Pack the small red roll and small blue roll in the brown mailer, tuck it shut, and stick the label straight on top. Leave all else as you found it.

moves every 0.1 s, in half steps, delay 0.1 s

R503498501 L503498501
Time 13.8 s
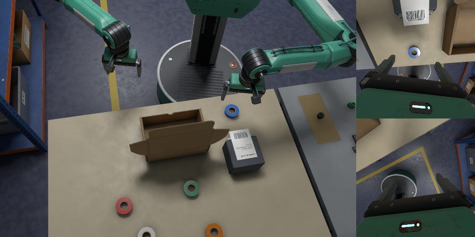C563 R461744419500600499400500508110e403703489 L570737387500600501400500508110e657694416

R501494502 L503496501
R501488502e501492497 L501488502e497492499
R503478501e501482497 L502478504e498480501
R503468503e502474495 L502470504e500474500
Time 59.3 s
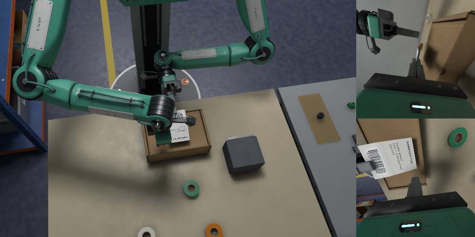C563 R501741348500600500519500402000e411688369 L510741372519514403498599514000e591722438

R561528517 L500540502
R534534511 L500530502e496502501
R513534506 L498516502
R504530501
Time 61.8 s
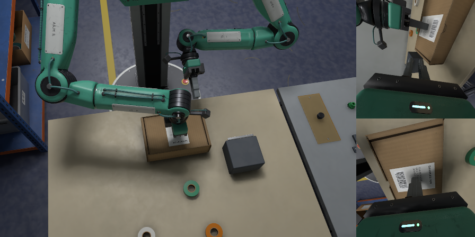C563 R512753360500600499519499402000e421695372 L532737390517539410492592538027e613714450

R497496509 L528484508504500501540
R495486517 L509494503500500500524
R490486538
R489494556
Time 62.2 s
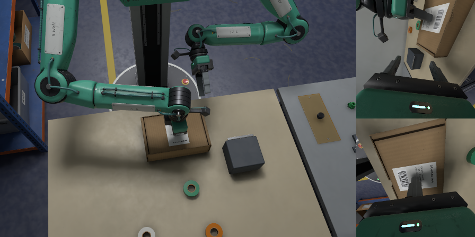C563 R512752362500600500519500402000e420695372 L538735391516542411492591542080e620709453

R491510544
R495518519
R499516506
R500508502
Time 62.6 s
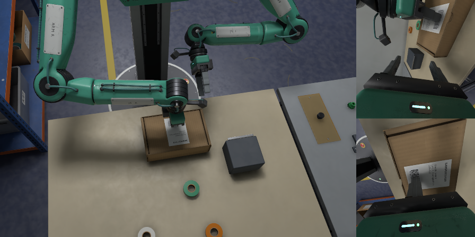C563 R510754370500600499519499402000e418698374 L538735391517542411492591541080e620709453

hold
hold
R500484502
R496460501502500500540
R483434497500500500540
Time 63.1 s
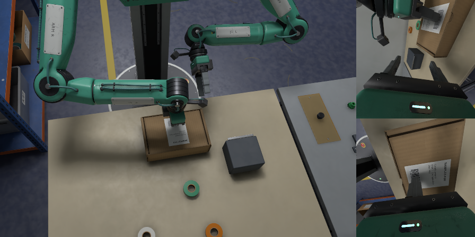C563 R510751370500600500519500402000e418697374 L538735391517542411492591541080e620709453

R465424495500500500540
R442434491500500500540
R427448487500500500540
R421454484
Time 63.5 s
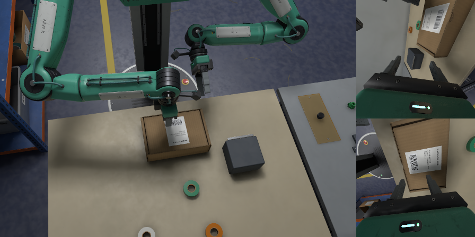C563 R501737368500600500519500402069e411691371 L538735391517542411492591541080e620709453

R421456484
R433464488
R450472492
R473484496
